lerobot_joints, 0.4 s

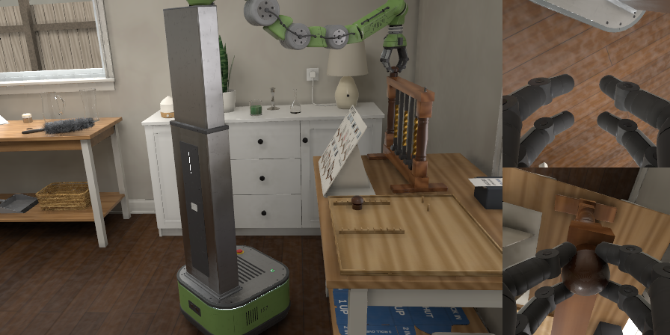R joints 22 53 21 41 114 154 121, 636 -420 1162, 0 -1 -100, 88 -47 0, 15, tips 19 -15 145, 18 16 145, -18 17 146, -18 -18 146. L joints 49 -12 -6 58 144 67 144, 75 287 606, -36 -2 -93, -88 -33 34, 20, tips 18 18 146, 18 -18 146, -18 -18 146, -18 18 146. Torso joints 844. Base. Camera -1099 -1551 1402, 60 74 -31, 77 -64 -5
{"right_j1.pos": 21.7, "right_j2.pos": 52.7, "right_j3.pos": 21.2, "right_j4.pos": 41.4, "right_j5.pos": 114.3, "right_j6.pos": 154.2, "right_j7.pos": 121.0, "right_grip.pos": 12, "right_thumb_x.pos": 19.4, "right_thumb_y.pos": -15.1, "right_thumb_z.pos": 144.8, "right_index_x.pos": 18.4, "right_index_y.pos": 15.6, "right_index_z.pos": 145.3, "right_middle_x.pos": -18.4, "right_middle_y.pos": 17.2, "right_middle_z.pos": 145.5, "right_ring_x.pos": -18.4, "right_ring_y.pos": -17.7, "right_ring_z.pos": 145.6, "left_j1.pos": 48.7, "left_j2.pos": -11.5, "left_j3.pos": -5.6, "left_j4.pos": 58.4, "left_j5.pos": 143.9, "left_j6.pos": 67.3, "left_j7.pos": 143.9, "left_grip.pos": 16, "left_thumb_x.pos": 18.4, "left_thumb_y.pos": 18.2, "left_thumb_z.pos": 146.3, "left_index_x.pos": 18.4, "left_index_y.pos": -18.1, "left_index_z.pos": 146.4, "left_middle_x.pos": -18.4, "left_middle_y.pos": -18.4, "left_middle_z.pos": 146.5, "left_ring_x.pos": -18.4, "left_ring_y.pos": 18.4, "left_ring_z.pos": 146.5, "t1.pos": 844.2, "forward.pos": 0.0, "left.pos": 0.0, "turn_left.pos": 0.0}

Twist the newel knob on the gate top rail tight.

{"right_j1.pos": 21.7, "right_j2.pos": 56.2, "right_j3.pos": 12.2, "right_j4.pos": 48.7, "right_j5.pos": 110.0, "right_j6.pos": 159.2, "right_j7.pos": 157.2, "right_grip.pos": 0, "right_thumb_x.pos": 18.1, "right_thumb_y.pos": 8.8, "right_thumb_z.pos": 131.7, "right_index_x.pos": 18.4, "right_index_y.pos": -21.5, "right_index_z.pos": 122.2, "right_middle_x.pos": -18.4, "right_middle_y.pos": -22.3, "right_middle_z.pos": 121.7, "right_ring_x.pos": -18.4, "right_ring_y.pos": 21.9, "right_ring_z.pos": 121.7, "left_j1.pos": 48.7, "left_j2.pos": -11.4, "left_j3.pos": -5.7, "left_j4.pos": 58.2, "left_j5.pos": 144.0, "left_j6.pos": 67.1, "left_j7.pos": 144.0, "left_grip.pos": 16, "left_thumb_x.pos": 18.4, "left_thumb_y.pos": 18.4, "left_thumb_z.pos": 146.4, "left_index_x.pos": 18.4, "left_index_y.pos": -18.4, "left_index_z.pos": 146.4, "left_middle_x.pos": -18.4, "left_middle_y.pos": -18.7, "left_middle_z.pos": 146.6, "left_ring_x.pos": -18.4, "left_ring_y.pos": 18.6, "left_ring_z.pos": 146.6, "t1.pos": 844.4, "forward.pos": -0.1, "left.pos": -0.1, "turn_left.pos": 0.0}
